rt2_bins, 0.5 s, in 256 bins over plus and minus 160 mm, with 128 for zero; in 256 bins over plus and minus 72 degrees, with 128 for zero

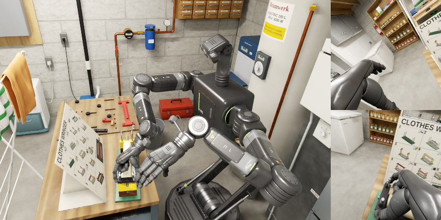R 548 167 110, 11 43 -90, 97 -26 -1, 49, tips 16 3 124, 14 89 125, 7 45 62, -10 43 56, -22 41 51. L 496 331 272, 34 7 -94, -92 -18 -34, 96, tips 15 12 123, 21 -106 124, 4 -106 125, -13 -107 122, -28 -104 102. Base. Camera 682 844 881, -34 -77 -54, -92 38 3

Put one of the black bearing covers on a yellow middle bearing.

0 128 128 125 128 128 128 113 128 114 128 127 142 128 128 128 128 128 128 128 128 128 128 128 128 128 128 128 128 0 128 128 128 128 128 128 128 128 128 128 128 128 128 128 128 128 128 128
